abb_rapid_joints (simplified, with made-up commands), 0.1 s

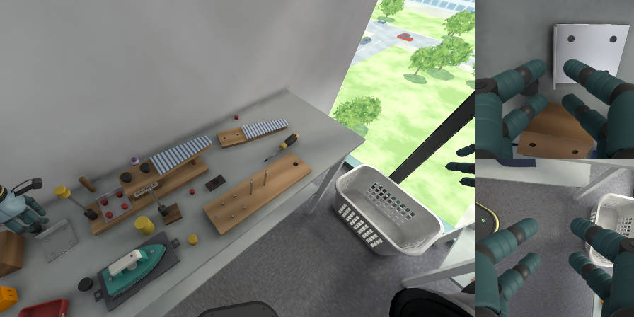R joints -47 53 85 126 -87 104 -122, 300 -478 1153, 42 11 -90, 53 -84 14, 27, tips 19 -22 131, 19 21 131, -19 21 131, -19 -22 131. L joints 23 54 -12 67 54 -90 24, 455 538 883, 0 -1 -100, -81 -58 1, 14, tips 19 15 131, 19 -15 131, -19 -15 131, -19 15 131. Torso joints 774. Base. Head -8 51. Camera 128 -11 1468, 62 -9 -78, -15 -99 0
T_ROB_R: MoveAbsJ [-46.9,53.0,84.6,126.2,-86.6,103.7,-121.7], v10, fine, tool0;
T_ROB_R: g_MoveTo 26.8;
T_ROB_R: Set_thumb [18.6,-21.5,131.2];
T_ROB_R: Set_index [18.6,21.5,131.1];
T_ROB_R: Set_middle [-18.6,21.5,131.1];
T_ROB_R: Set_ring [-18.6,-21.8,131.1];
T_ROB_L: MoveAbsJ [23.5,54.1,-12.4,66.8,54.5,-90.1,23.9], v10, fine, tool0;
T_ROB_L: g_MoveTo 13.9;
T_ROB_L: Set_thumb [18.6,15.1,131.0];
T_ROB_L: Set_index [18.6,-15.1,131.0];
T_ROB_L: Set_middle [-18.6,-14.9,131.0];
T_ROB_L: Set_ring [-18.6,15.1,131.0];
Set_torso [773.7];
Set_base [0.0,0.0,0.0];
Set_head [-8.4,50.7];

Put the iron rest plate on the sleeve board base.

T_ROB_R: MoveAbsJ [-46.9,53.0,84.6,126.2,-86.6,103.8,-121.7], v10, fine, tool0;
T_ROB_R: g_MoveTo 27.3;
T_ROB_R: Set_thumb [18.6,-21.8,131.3];
T_ROB_R: Set_index [18.6,21.8,131.3];
T_ROB_R: Set_middle [-18.6,21.8,131.3];
T_ROB_R: Set_ring [-18.6,-22.2,131.3];
T_ROB_L: MoveAbsJ [23.2,52.2,-13.4,63.6,53.2,-86.6,22.7], v200, fine, tool0;
T_ROB_L: g_MoveTo 14.4;
T_ROB_L: Set_thumb [18.6,15.2,131.1];
T_ROB_L: Set_index [18.6,-15.7,131.0];
T_ROB_L: Set_middle [-18.6,-15.4,131.0];
T_ROB_L: Set_ring [-18.6,15.7,131.0];
Set_base [-0.3,0.1,0.0];
